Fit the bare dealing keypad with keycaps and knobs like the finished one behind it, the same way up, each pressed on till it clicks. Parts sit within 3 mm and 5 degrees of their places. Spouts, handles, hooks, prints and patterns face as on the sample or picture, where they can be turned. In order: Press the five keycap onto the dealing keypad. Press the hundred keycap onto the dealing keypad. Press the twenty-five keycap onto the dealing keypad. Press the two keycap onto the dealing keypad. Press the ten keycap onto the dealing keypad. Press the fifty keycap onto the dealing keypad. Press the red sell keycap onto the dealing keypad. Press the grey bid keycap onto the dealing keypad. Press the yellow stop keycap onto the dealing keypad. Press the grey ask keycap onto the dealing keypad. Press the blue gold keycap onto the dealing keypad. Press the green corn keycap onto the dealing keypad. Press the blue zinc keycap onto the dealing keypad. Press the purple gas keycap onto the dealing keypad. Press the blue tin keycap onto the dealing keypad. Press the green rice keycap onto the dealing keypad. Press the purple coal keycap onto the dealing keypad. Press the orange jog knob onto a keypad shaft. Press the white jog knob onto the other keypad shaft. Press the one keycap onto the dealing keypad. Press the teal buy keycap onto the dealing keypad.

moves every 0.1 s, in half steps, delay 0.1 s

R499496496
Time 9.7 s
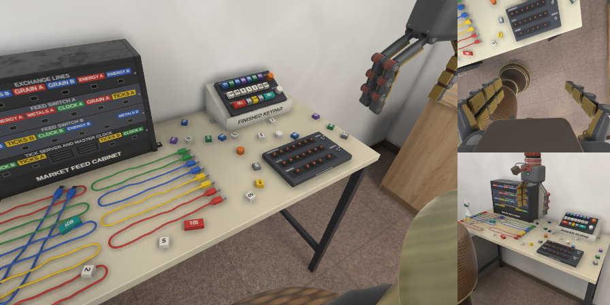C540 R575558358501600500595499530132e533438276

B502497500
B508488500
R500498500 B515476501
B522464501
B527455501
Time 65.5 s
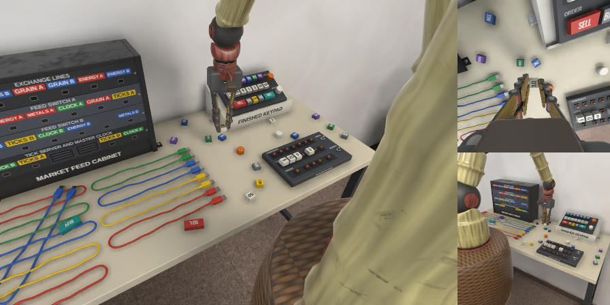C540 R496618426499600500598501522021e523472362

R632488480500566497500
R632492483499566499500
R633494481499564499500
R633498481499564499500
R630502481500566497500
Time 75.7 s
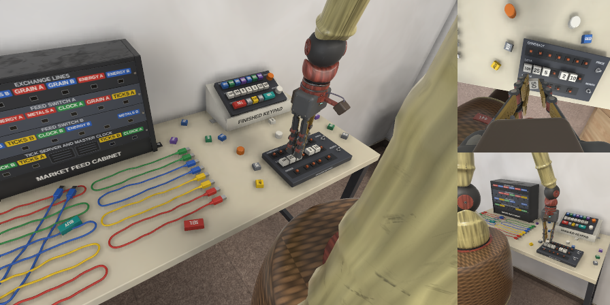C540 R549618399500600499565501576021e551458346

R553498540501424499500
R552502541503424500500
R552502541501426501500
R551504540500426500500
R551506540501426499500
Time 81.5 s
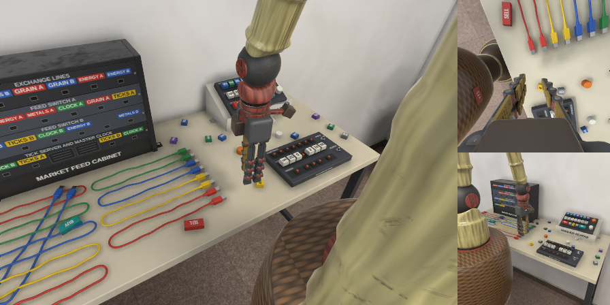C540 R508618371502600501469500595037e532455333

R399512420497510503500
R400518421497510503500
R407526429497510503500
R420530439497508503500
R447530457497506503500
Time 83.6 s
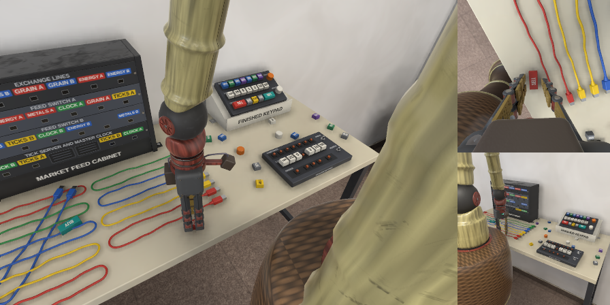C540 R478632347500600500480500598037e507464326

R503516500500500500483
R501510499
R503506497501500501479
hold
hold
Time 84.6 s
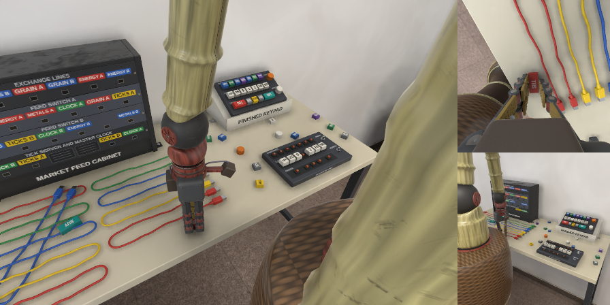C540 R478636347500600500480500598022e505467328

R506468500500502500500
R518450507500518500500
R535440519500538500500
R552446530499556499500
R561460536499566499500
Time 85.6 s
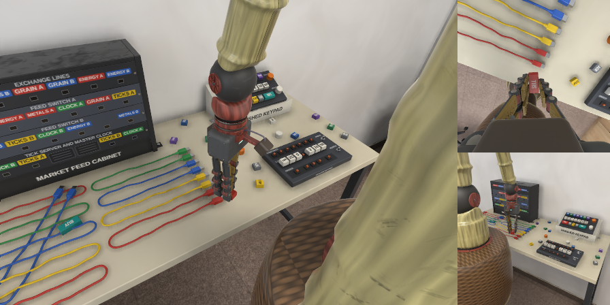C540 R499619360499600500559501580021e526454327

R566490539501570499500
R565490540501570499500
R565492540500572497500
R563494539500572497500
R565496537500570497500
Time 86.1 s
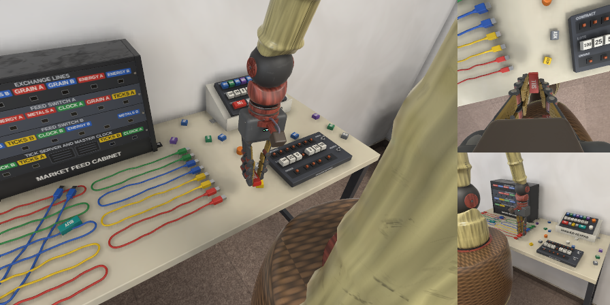C540 R516617371499600499596501527021e535453331

R566498539503570497500
R565498540503572497500
R565500540500572497500
R566504539499570499500
R566510539501570499500
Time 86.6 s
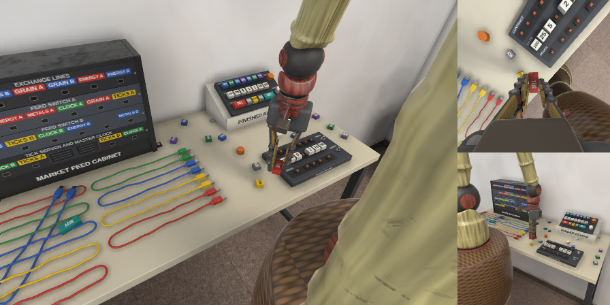C540 R533617381500600499593500463021e543454336

R563512539501570499500
R559516534500566497500
R552520530500556497500
R535522519501538499500
R520522511501522499500
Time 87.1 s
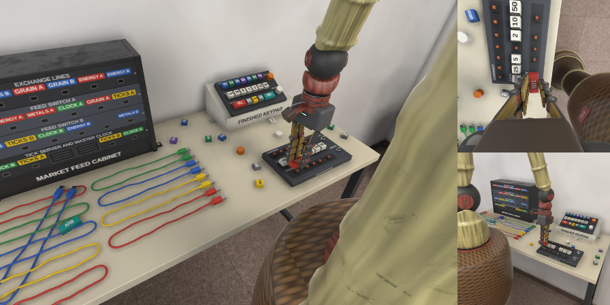C540 R548622390500600499558500418021e551458345

R508514503501510499500
hold
hold
hold
hold
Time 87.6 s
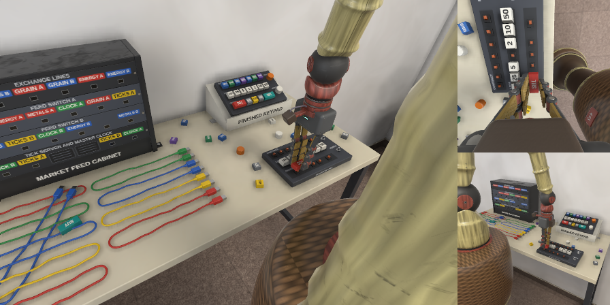C540 R549624391500600500552500415021e552460348

hold
R499500499
R497504497
R497508497
R497512497
R500512497
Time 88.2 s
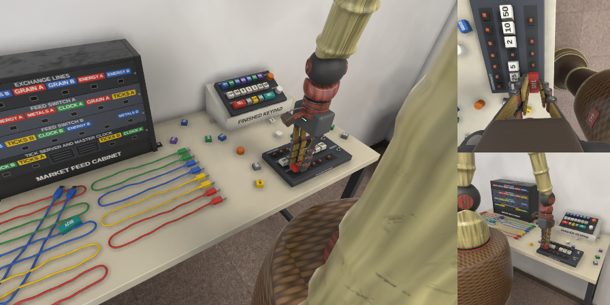C540 R549626391500600500552500415021e551461349

R503510497
R503510497
R501512496
R500514497
R500514494
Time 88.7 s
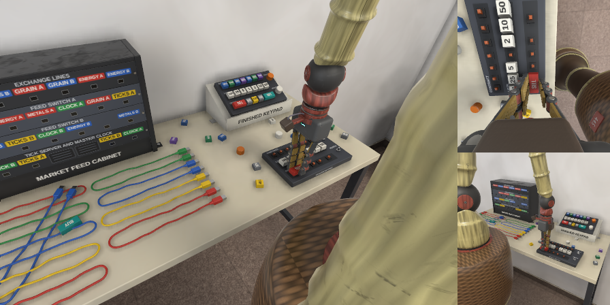C540 R549629391500600500552500415021e551463351

R500514494
hold
hold
R501506496500502500510
R500498497
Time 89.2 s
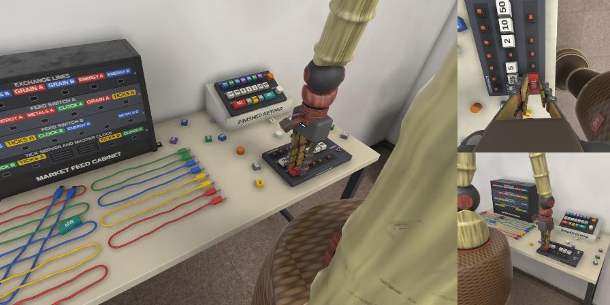C540 R549629391500600500552500415021e551464352

R500496497
hold
hold
R501492499
R501482499
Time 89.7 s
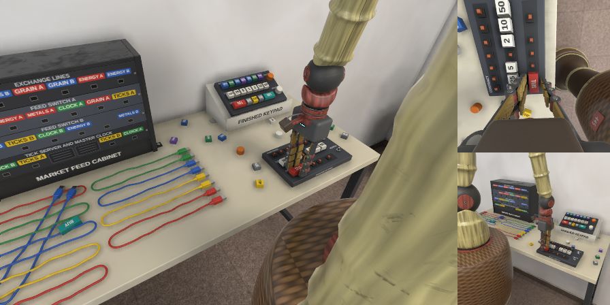C540 R548629391500600500552500414032e551463351

R506468503500502500505
R527458524500514500500
R551456549499530501500
R574466573499542501500
R588478584500548500500
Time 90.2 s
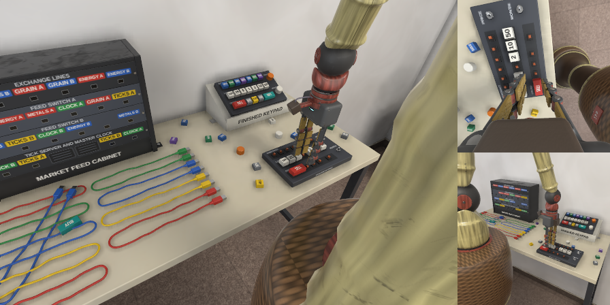C540 R556621398500600500538500408037e554459348

R593486588500552500500
R593492588500554497500
R591498587500554497500
R591502587501554499500
R591508587501554499500
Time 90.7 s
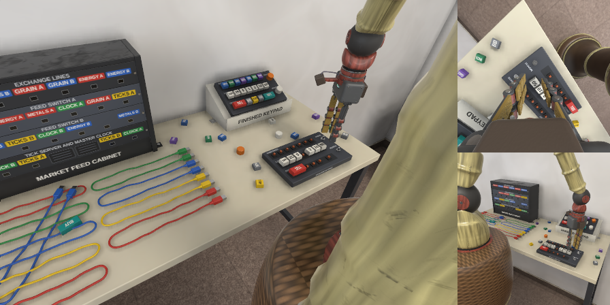C540 R580619422499600499491499400037e567465359

R588514587501552499500
R580522578503548497500
R567530566503540497500
R543530541501526499500
R520526520501514499500
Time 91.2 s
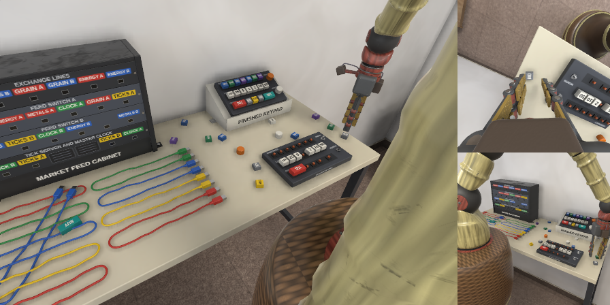C540 R601625443499600499450499413037e579479372

R506512506
R499502499
hold
hold
hold
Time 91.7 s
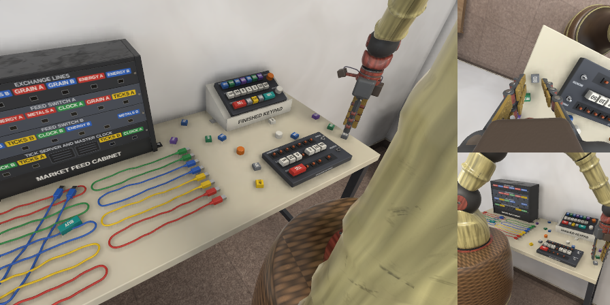C540 R603628445500600500447500415037e581483375

hold
R497496497
hold
hold
R497496497
hold
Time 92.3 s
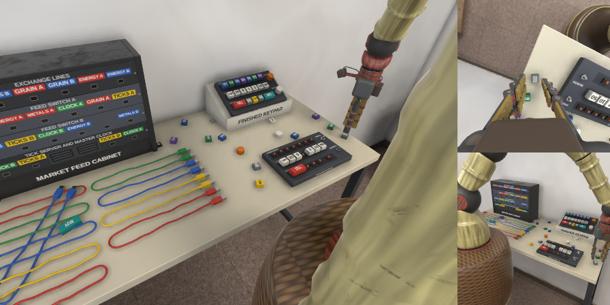C540 R603628445500600500447500415037e581483375

hold
R499506493
R497518491
R497526491
R497524494501500499483
R499520496
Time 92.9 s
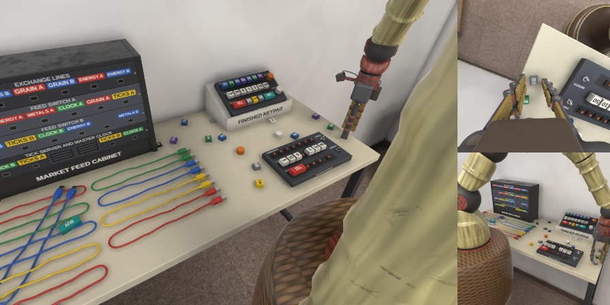C540 R602632444500600500447500415037e581485376

R497512497500500500479
R497504497
R500498497
hold
hold
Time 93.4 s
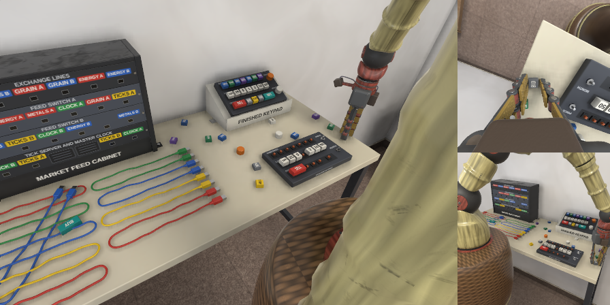C540 R602636444500600500447500415023e581487377

hold
R499494499
R499484499
R496470496
R485450481501490499500
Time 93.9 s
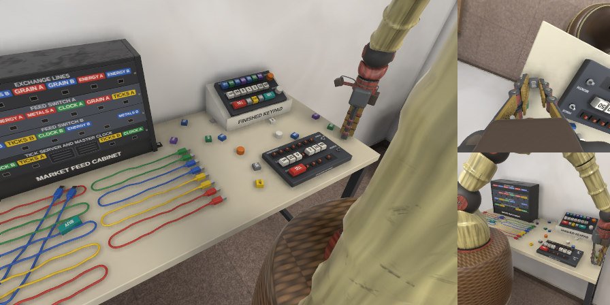C540 R602635444500600500447500415022e581487377

R468438464500478500500
R447440443500464500500
R430452426497454500500
R421468417499446499500
R417476416499444501500
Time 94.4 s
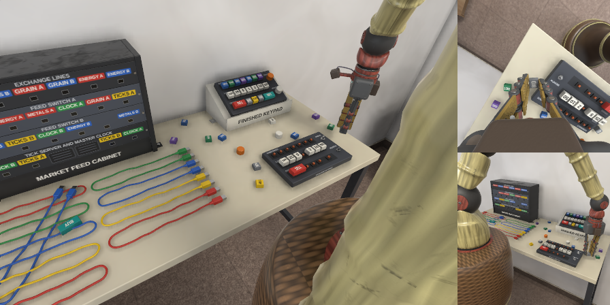C540 R592622433501600501469501405022e574473366

R419486414499444501500
R419490414499444501500
R417498413499442501500
R419502414499444501500
R426512422499450501500
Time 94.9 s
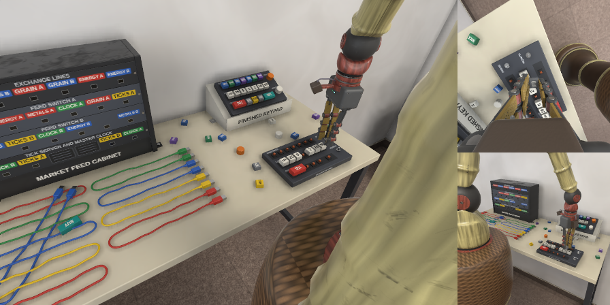C540 R570619410501600501521501402022e563462353

R440518436499458501500
R461522457499472501500
R480518477499484501500
R494510491
R500502497
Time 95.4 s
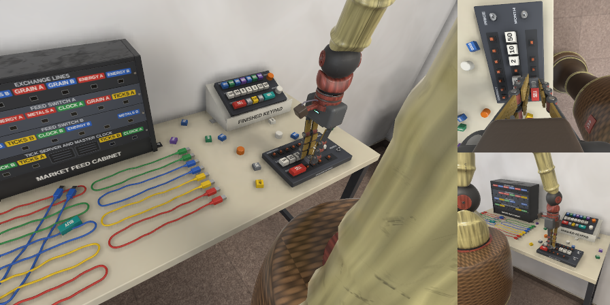C540 R557623396501600500552500414022e556461349

R501498499
hold
hold
hold
R500500500
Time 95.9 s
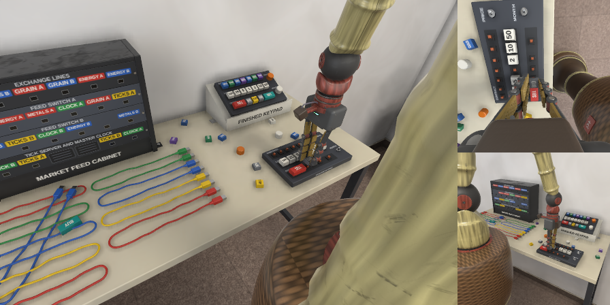C540 R557624396500600500552500415022e556461350

R501504499
R501510499
R501512499
R501512499
R501510499
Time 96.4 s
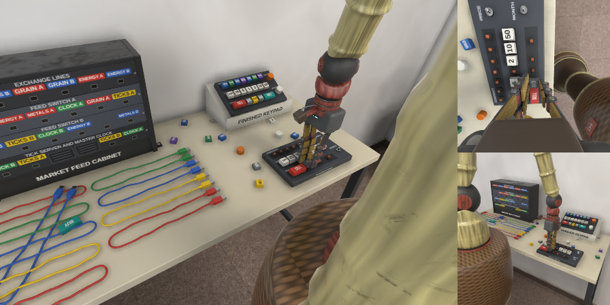C540 R557627396500600500552500415022e556463351

R500510497
R500512497
R500514494
R500516494
R500518494
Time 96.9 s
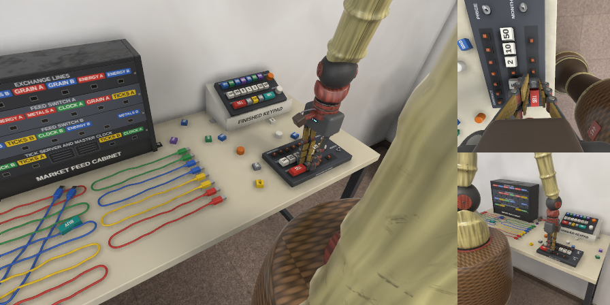C540 R557629396500600500552500414022e556464353

hold
hold
R500508494500500500510
R500498497
R500496497
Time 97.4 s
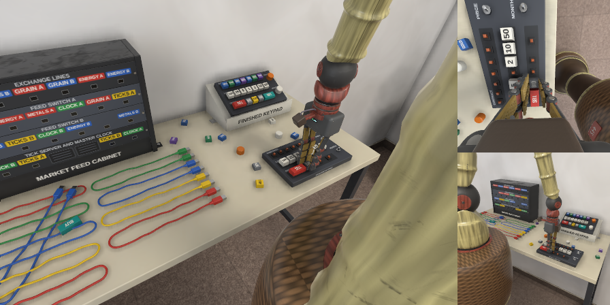C540 R557629396500600500552500415022e556465354

hold
hold
hold
hold
R500494497
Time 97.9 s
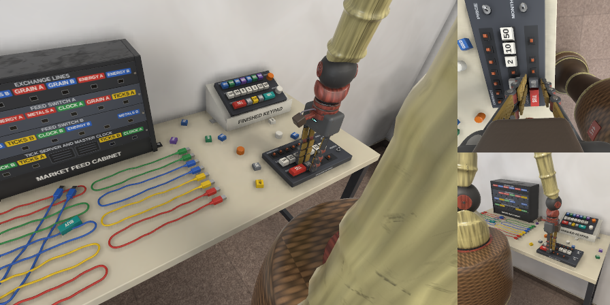C540 R557629396500600500552500415032e556464353

R500486497
R497476497500496500504
R482468493500482500500
R462468484500468500500
R442476475500452500500
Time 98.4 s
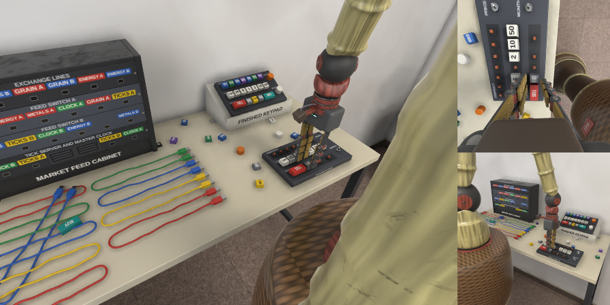C540 R554624395500600500559500419033e555461350

R430488471500440500500
R425496470499436501500
R425500470500436503500
R427504471500434503500
R430508468499436501500
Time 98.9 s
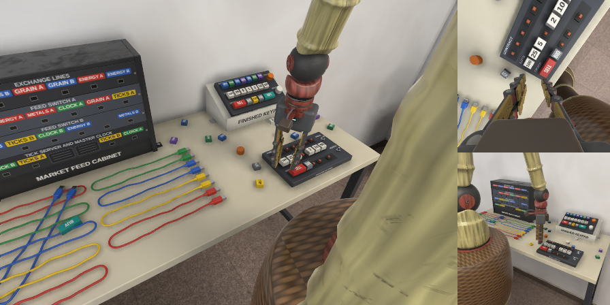C540 R536622388500600501593500462036e545458344

R435514471499442501500
R446518477500452503500
R465520484500468503500
R482518490500482503500
R496510496
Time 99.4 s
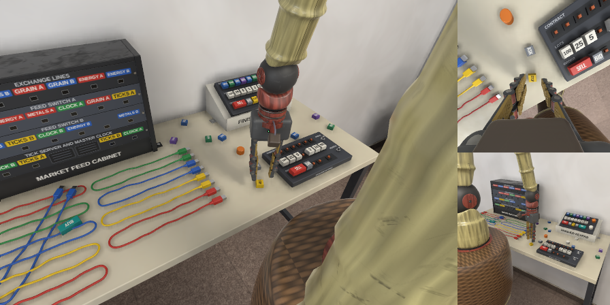C540 R521627382500600500600500504036e536461344

R501502499
R501498499500500500500
hold
hold
hold
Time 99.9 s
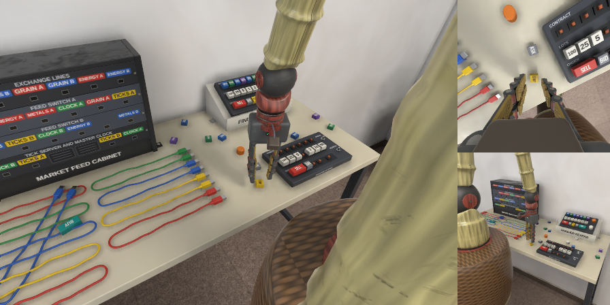C540 R521628382500600500600500506036e535462345

hold
R506496500
R507496499
hold
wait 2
R501510501
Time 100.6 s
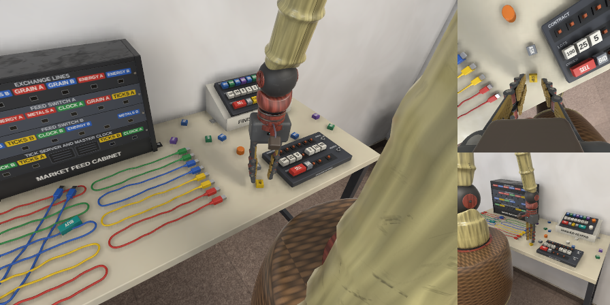C540 R521628382500600500600500506036e535462345

R501522501500502500500
R501528501
R503526500500500500484
R503520497
R501512499501500501480
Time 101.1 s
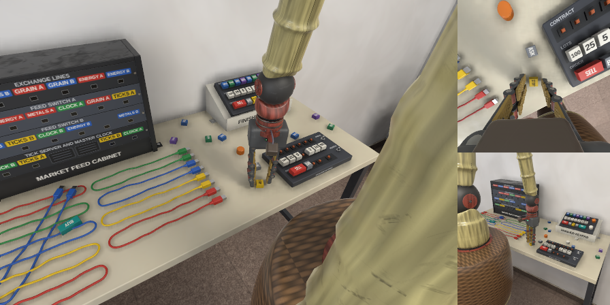C540 R521634383500600500600500506036e533466350

hold
hold
hold
hold
hold
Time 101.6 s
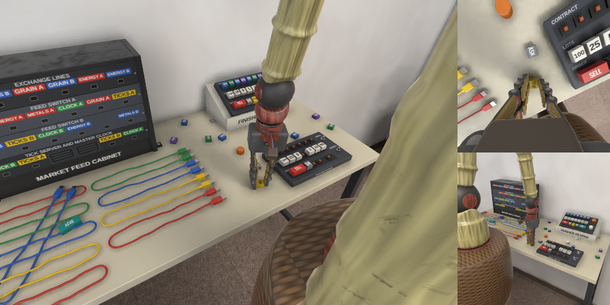C540 R521636383500600500600500506022e533468351

R504496499
R504484499
R504468499500498500500
R516454504500480500500
R531448512500458500500
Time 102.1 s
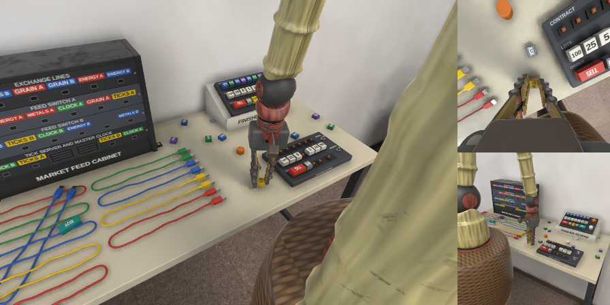C540 R521633383500600500600500506021e534465349

R544454516500442500500
R549466519500434500500
R551478520500428500500
R551484520499428499500
R552486519501428499500
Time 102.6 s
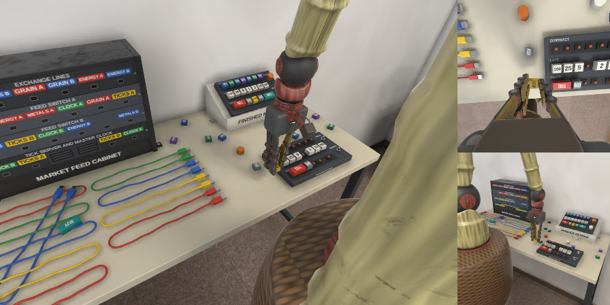C540 R532623387499600500583501555021e543459344

R552488519501428499500
R552490519501428499500
R551492520501428499500
R549494519500426500500
R551496517500426500500
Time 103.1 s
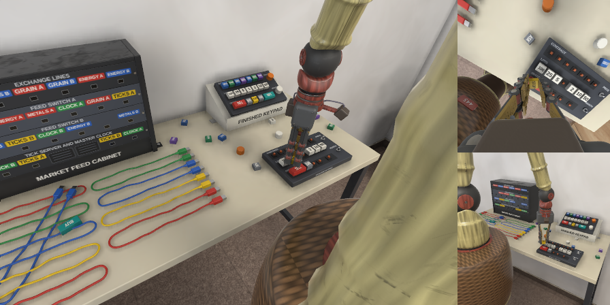C540 R545621393499600500532500595021e550458345

R552498519501428499500
R549502519501430499500
R545506517501434499500
R539508514501442499500
R528510509501458499500
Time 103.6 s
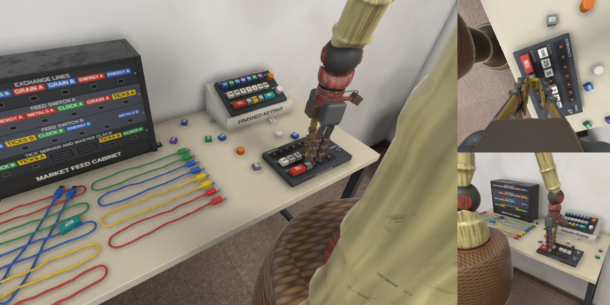C540 R558622398500600499467500595021e557460349

R517512503501474499500
hold
R501500499
R500496500500500500500
hold
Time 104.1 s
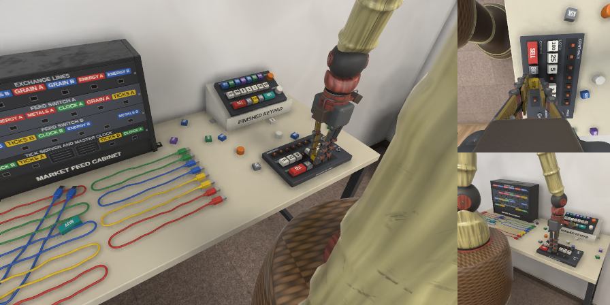C540 R563624400500600500448500585021e559462351

hold
hold
hold
R499496496
R496496496
hold
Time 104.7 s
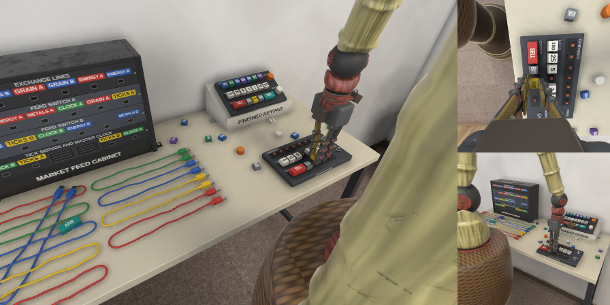C540 R563624400500600500448501585021e559462351

hold
hold
R501498499
R500502497
R499508496
R497510497
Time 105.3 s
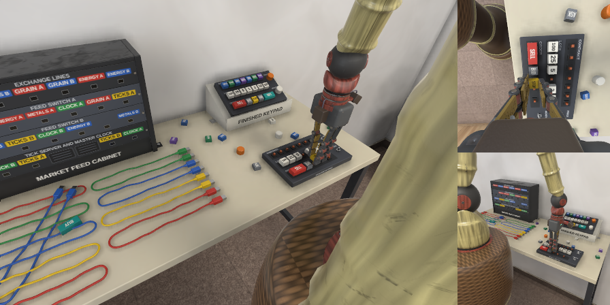C540 R562625399500600499448501585021e559463351

R499510499
R501512499
R500512497
R500512497
R500514497
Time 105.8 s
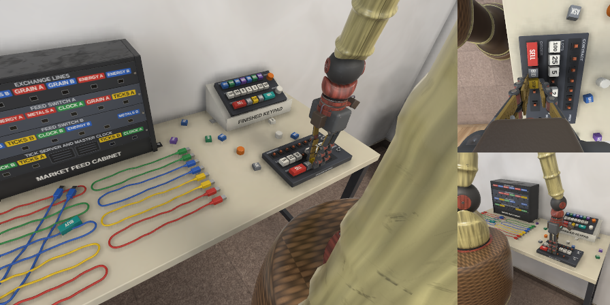C540 R562629399500600499448501585021e559465354

R500514494
R500518494
hold
hold
R499508496499500501510
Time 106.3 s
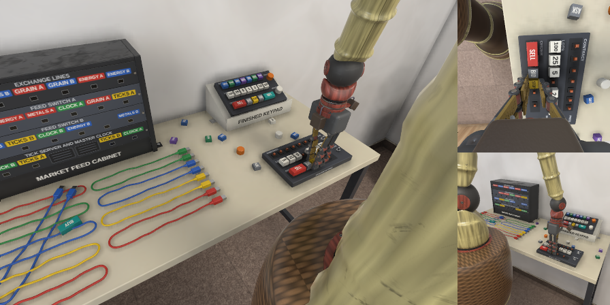C540 R562629399501600500448500585022e559466355

R500500497
R500498497
hold
hold
R500496497
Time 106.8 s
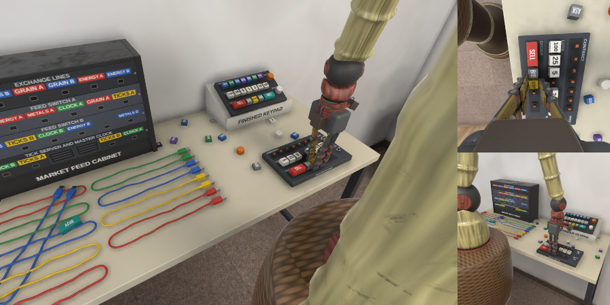C540 R562630399500600499447501585027e559466355

hold
R500494497
R500484497
R499472499500504500505
R482466498500522500500
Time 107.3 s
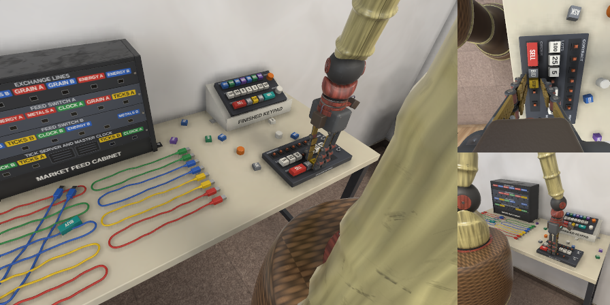C540 R562628399500600499448500585032e559465354

R463470497500542500500
R449478500501558499500
R443488500500568500500
R441494500500572500500
R443496500500572500500
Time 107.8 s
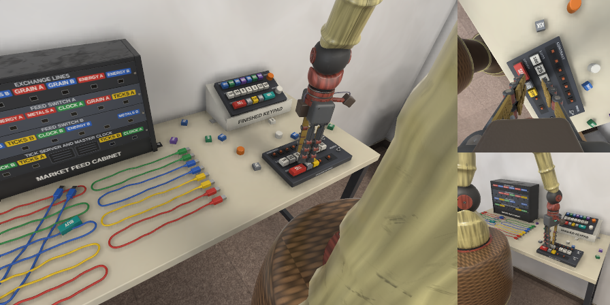C540 R551622399500600500492500600037e553461350

R443496500499572501500
R443498500500572503500
R443500500501570501500
R443504497500570500500
R442506498499572501500
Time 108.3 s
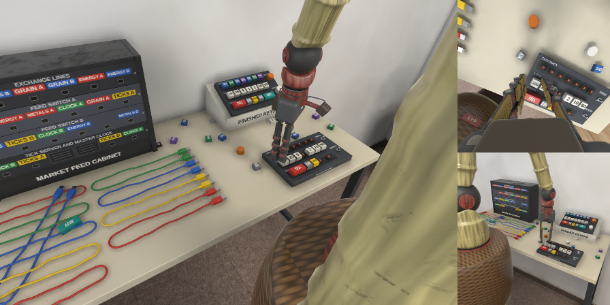C540 R535623400501600500554499584037e545461350

R443508500499572501500
R449510500501566501500
R456514498501556501500
R470516498500540503500
R484516498500524503500
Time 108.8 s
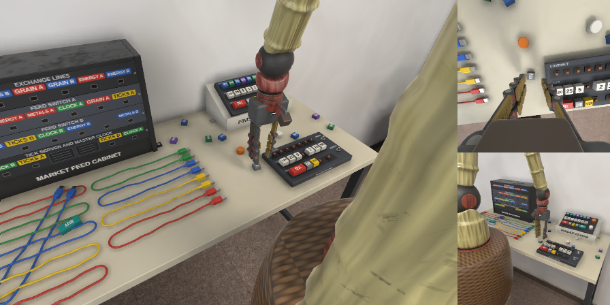C540 R521626400501600500592499540037e537464352

R496508499
R500500500500502500500
R501496499
hold
hold
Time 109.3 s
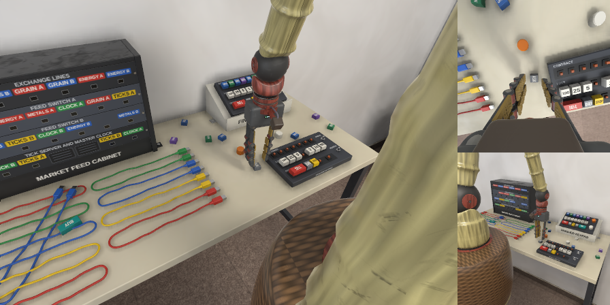C540 R520628400500600500594500533037e535466354

hold
R504498501
hold
R504496499
R504496499
hold
